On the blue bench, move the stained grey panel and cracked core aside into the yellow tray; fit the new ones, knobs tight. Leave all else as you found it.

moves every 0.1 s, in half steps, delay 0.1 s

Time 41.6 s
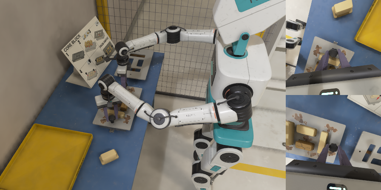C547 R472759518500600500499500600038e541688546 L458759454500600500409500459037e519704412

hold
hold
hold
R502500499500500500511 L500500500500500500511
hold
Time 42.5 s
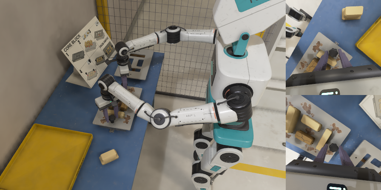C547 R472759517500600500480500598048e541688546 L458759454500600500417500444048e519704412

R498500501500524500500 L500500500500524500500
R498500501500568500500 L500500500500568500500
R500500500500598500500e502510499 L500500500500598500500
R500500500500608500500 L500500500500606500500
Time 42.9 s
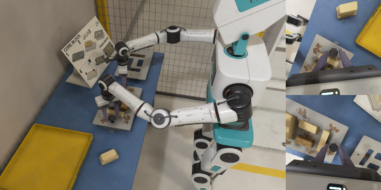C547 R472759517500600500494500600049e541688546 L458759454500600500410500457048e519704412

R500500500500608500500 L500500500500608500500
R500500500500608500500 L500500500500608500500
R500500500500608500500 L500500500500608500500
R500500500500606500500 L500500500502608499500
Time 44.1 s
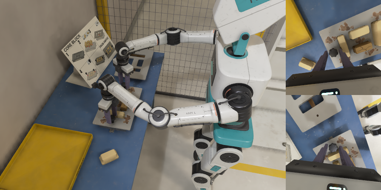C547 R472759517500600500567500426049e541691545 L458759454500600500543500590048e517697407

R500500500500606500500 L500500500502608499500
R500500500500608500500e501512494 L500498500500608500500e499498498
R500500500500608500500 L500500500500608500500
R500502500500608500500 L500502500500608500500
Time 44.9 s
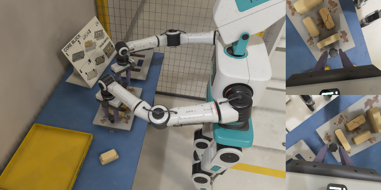C547 R472759517500600500415500447049e542694545 L458759454500600500582500442048e516694406

R501500502499584498500 L500500500500582500500
R500500500499540498500 L500500500500540500500
hold
hold
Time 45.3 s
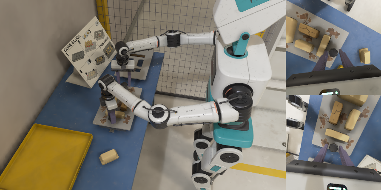C547 R472759518500600499400500502049e542695544 L458759454500600500536500407048e516693406

hold
R500500500500500500460 L500500500500500500460
R500500500500500500460 L500500500500500500460
R500500500500500500460 L500500500500498500460
hold
R500500500500500500460 L500500500500500500500
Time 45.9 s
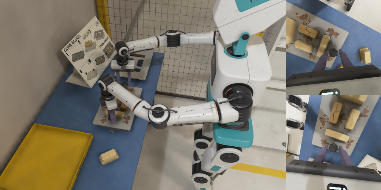C547 R472759517500600499400500502043e542695544 L458759454500600500536500407048e516693406

R500500500500500500490 L500500500500500500462
R500500500501500502490 L500500500500500500500
R500500500500500500490
R500500500500500500500
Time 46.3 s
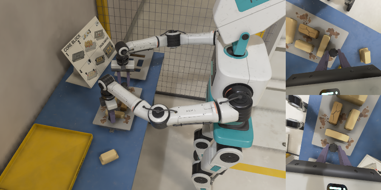C547 R472759517500600500400500502038e542695544 L458759454500600500536500407037e516693406

hold
R500500500500476500500 L500500500500476500500
R500500500500432500500 L500500500500432500500
R500500500500404500500 L500500500500402500500
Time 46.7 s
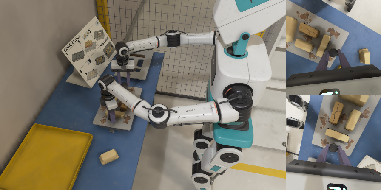C547 R472759517500600500400500500038e542694544 L458759454500600500538500408037e516693406

R500500500501396502500 L500500500500392500500e502512503
R500500500500394500500 L500500500500392500500
R500500500500394500500 L500500500500392500500
R500500500501394502500 L500500500500392500500
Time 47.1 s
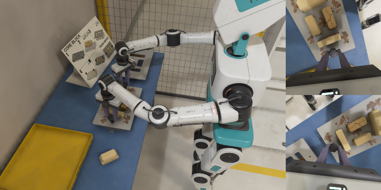C547 R472759518500600500424500435038e541693544 L458759454500600500590500457037e516695406

R500500500500394500500 L500500500500392500500
R499500498500392500500 L500500500500392500500
R499500498500392500500 L500500500500390500500
R499500498498394501500 L500500500500390500500e503512505
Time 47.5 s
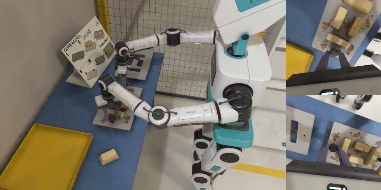C547 R472759518500600500506500400038e541692545 L458759454500600500589500546037e516696407

R499500498498394501500 L500500500500392500500
R499500498500394500500 L501500502500392500500
R499500498498394501500 L500500500500392500500
R499500498498394501500 L500500500500392500500
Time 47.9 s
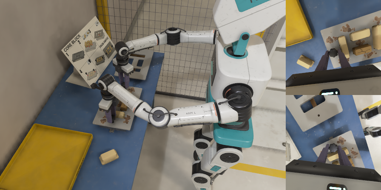C547 R472759518500600501576500435038e541690545 L458758454500600500525500597037e517698408

R499500498500394500500 L500500500500392500500
R501500497500394500500 L500500500500392500500
R501500497500394500500 L500500500500390500500e505514508
R501500497500394500500 L501500502500390500500
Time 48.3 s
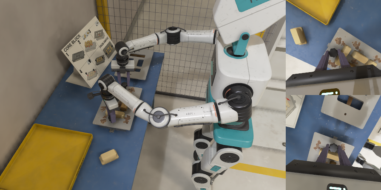C547 R472758518500600500599500511038e541689546 L458758454500600500446500584037e517700409

R501500497500392500500 L500500500500392500500
R501500497500392500500 L500500500500392500500
R501500497500394500500 L500500500500392500500
R502500499500394500500 L500500500500392500500
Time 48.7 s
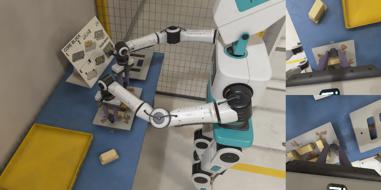C547 R471758518500600500560500580038e541689546 L458758454500600500401500517037e518702410

R502500499499394498500 L500500500500392500500
R502498499499418498500 L501498502500416500500
R502494499500462500500 L500494500500460500500
R502492499500490500500 L500492500
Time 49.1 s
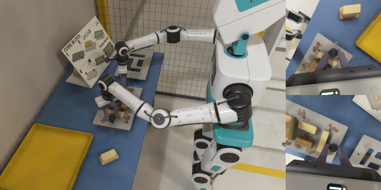C547 R472758518500600500496500600038e541688546 L458758454500600500414500449037e519704412

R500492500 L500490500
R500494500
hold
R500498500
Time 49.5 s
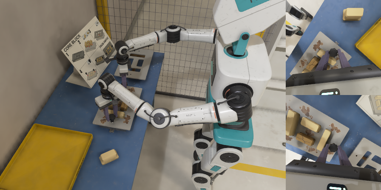C547 R472757517500600500486500599038e541687546 L458757454500600500419500441037e519703412

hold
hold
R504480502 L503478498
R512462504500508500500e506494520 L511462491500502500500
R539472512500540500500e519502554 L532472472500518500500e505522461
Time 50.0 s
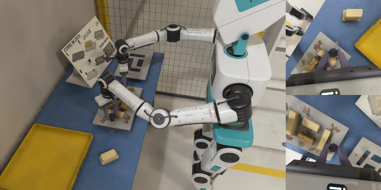C547 R472754518500600500487500599038e541686547 L458754454500600500419500442038e519703411

R568496523500576500500e535514582 L553494453500534500500
R582506530499594498500 L563506442499540498500
R586506529498600497500 L566506437499542498500e522522406
R589506530498600497490 L568508436499544498500e522498392
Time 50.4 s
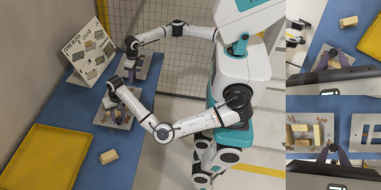C547 R487752523499600500543500590038e548688562 L470752443499600500407499463037e522710398

R588510528499600498490 L569512438499544496500e524482391
R574528525499600498490 L561528448499544496500e525478407
R558548519498600497500 L547546459499544496500e528488429
R534562511498600497500 L528560477501544497500
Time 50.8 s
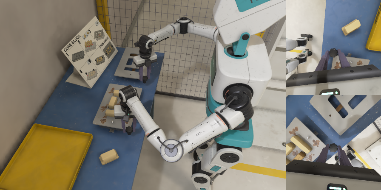C547 R504756528499600500594501535038e560693577 L483756431499600500400499496037e527708375

R512564504501596497500 L509564492502542499500
R502552499500562500500 L501552497500526500500
R500536500500522500500 L500536500500510500500
R501522502 L501522502
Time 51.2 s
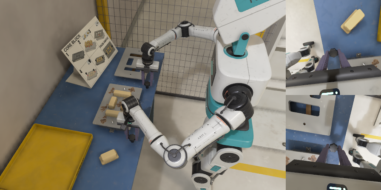C547 R507769529500600500598500480038e563699578 L486769429500600500402500520037e531710370

R500514500 L500516500
R499508498
hold
R500502500
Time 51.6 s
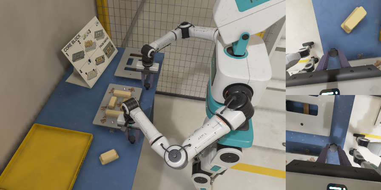C547 R507771529500600500598500480038e563701578 L486771429500600500402500521037e532711370

hold
R500502500500500500510 L500502500500500500510
hold
hold
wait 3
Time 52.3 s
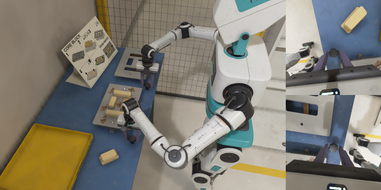C547 R507771529500600500598500480048e563701578 L486771429500600500402500521047e532712370

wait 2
R500498500 L500498500
R500478500 L500478500
R502454503501498502500 L500454500
R509440518504490509500 L507452496517504503500
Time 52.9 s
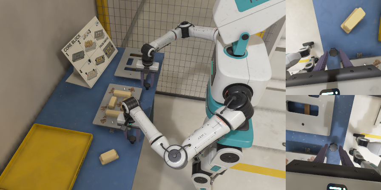C547 R507768529500600500598500480048e563700578 L486768429500600500402500521047e531711370

R518438538507478522500 L515462490538510506500
R532442563510466537500 L524476489553516511500
R544450579511458546500 L527484494562516514500
R547462579507460548500 L528486503562510514500
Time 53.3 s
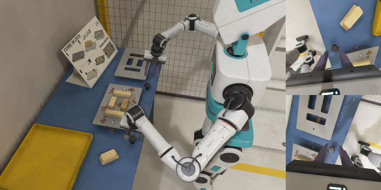C547 R512755540478597504598522500048e575694589 L489761427495595530405486527047e541709356

R547470572502464544500 L523482509558506515500
R545476569499470542500 L519482514553502515500
R540482565497476543500 L519480521550498518500
R539488563493480543500 L518480527547494517500
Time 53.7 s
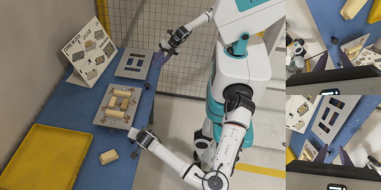C547 R522749556446584496581553524048e614685602 L495757430486573567409464520047e561704339

R533490562488484544500e636432466 L516480535544490519500
R525492563486490548500e597448465 L511480550540484524500
R518494560482494550500e554468476 L510480558536478529500
R514498546483496540500e524488489 L505486547525478524500
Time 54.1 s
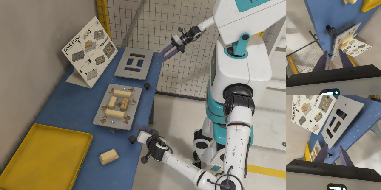C547 R529747569422560482555579526048e644670596 L498752439469545584416446498047e572701334

R499496534490502528500e506512498 L500496533511484517500
R494500516492504517500e499514503 L497500528504488514500
R491500515493506514500e493514504 L499498527503488515500
R494502516494504516500 L501496531504488514500
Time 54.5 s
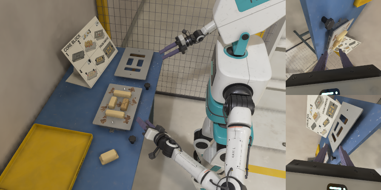C547 R529747576411541479538591518048e646670595 L498752447453532582425436482047e575707336

R493500519494504516500 L501496528503490512500e456480505
R493502519494504516500 L500500522500488512500e462490508
R492502517492506517500 L497502521502486513500e476514514
R480504525489512527500 L495510539495480525500e468550535
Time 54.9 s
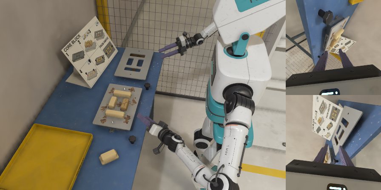C547 R528747580406529480527596512048e644673596 L498751452443525578434429474047e567704337

R463506534485522536500 L489520560484470542500
R458506535487524535500 L485532565473464549500
R467506526493520526500 L485540558465466549500
R483502514497512514500 L486538545463472549500
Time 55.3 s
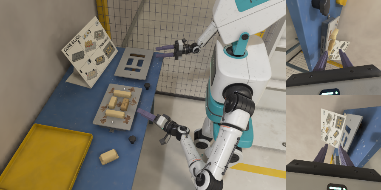C547 R520748586400504492504600501048e630682600 L495756465421513560466409475047e561723350

R493500504 L487536535462476544500
L490530525469482533500
L494522516478490521500e496526545
L496514508488496510500
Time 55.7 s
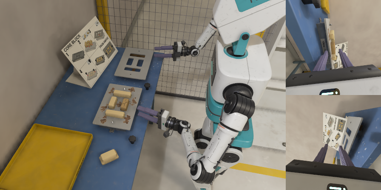C547 R519749587400500496500600500048e624685601 L493762471411502545495400495047e562740369

hold
L500500500500500500500
hold
L500502500500500500477
L493506504
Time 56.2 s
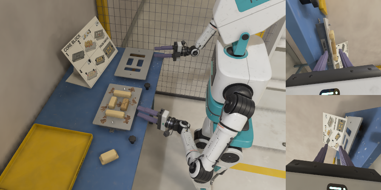C547 R519749587400500496500600500048e625685601 L492764472410500544500400500047e561741372

L486514507
L476514511
L471508514
L471502514
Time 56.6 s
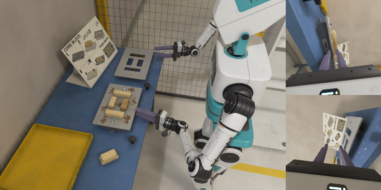C547 R519749587400500496500600500048e625685601 L489766474410500544500400500024e560742374

L473502510
L482502509
hold
hold
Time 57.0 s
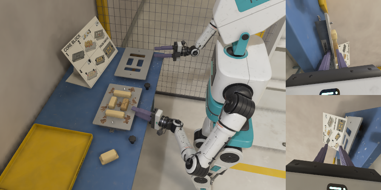C547 R519749587400500496500600500048e625685601 L484767476410500544500400500024e558742377

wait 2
L499500498500500500476
hold
L500500500
hold
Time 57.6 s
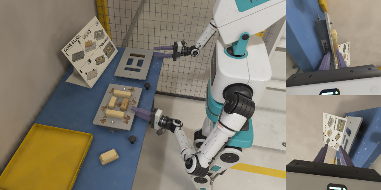C547 R519749587400500496500600500048e625685601 L484767477410500544500400500024e558742377

hold
hold
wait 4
L500498500
L500492500
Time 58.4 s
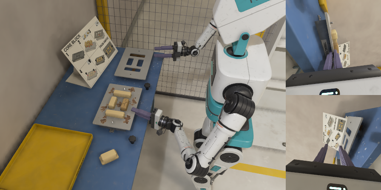C547 R519749587400500496500600500048e625685601 L484767477410500544500400500006e558742377

L500486500499500503500
L500480500502500506500
L500472500
L500462500
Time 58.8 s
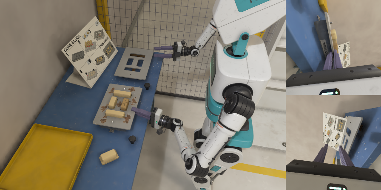C547 R519749587400500496500600500048e625685601 L484766477410502544499400501006e557742377

L498454501
L498448501e489492495
L499444498e488490493
L498442497503500505500e490488492
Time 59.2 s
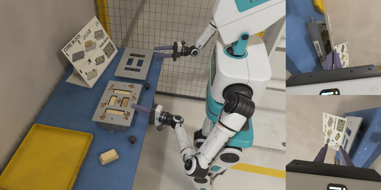C547 R519749587400500496500600500048e625685601 L484757477410502544499400501006e556740375

L488446486502500503500e491484482
L466464455503498501500e490470463
L444480429503498498500e491458446
L435490416501498494500e494450439
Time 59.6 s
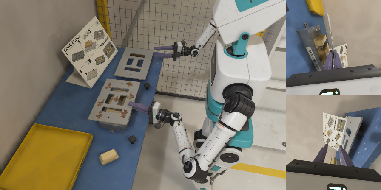C547 R519749587400500496500600500048e624685601 L479750470410506544494400502006e553735369

L437492415501498494500e497450445
L438492414502496496500e503452450
L438494414502496496500e506454458
L438494414501496497500e508456461
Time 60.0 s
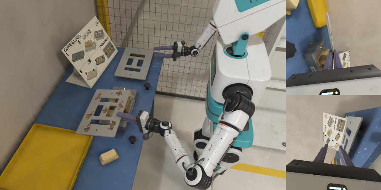C547 R519749587400500496500600500048e625685601 L465750451412516544484401503006e552722355

L438492414501496497500e509460466
L440492413501496497500e510466472
L441492414501498497500e509470477
L440492413499498498500e508476483
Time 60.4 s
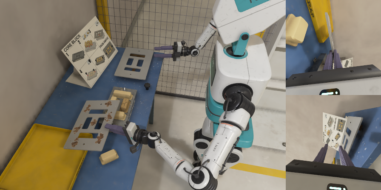C547 R519749587400500496500600500048e625685601 L452750432413523544476403504006e553711347

L440492413499496498500e507484488
L440490413500496500500e506492494
L440490415501496502500e504504499
L440490415499496503500e501512504
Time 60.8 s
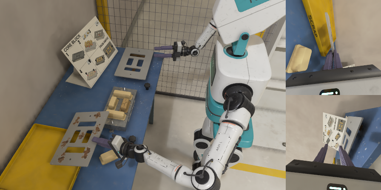C547 R519749587400500496500600500048e625685601 L439750413415529544470405506006e554704343

L442490416498496501500
L444488422
L448484431501496504500
L463488450
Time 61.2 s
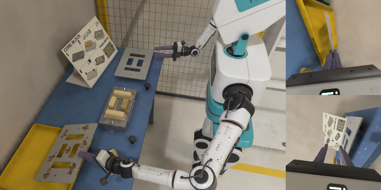C547 R519749587400500496500600500048e624685601 L426750394416533543466406508006e552704344

L476486470502498506500
L490488492
hold
hold
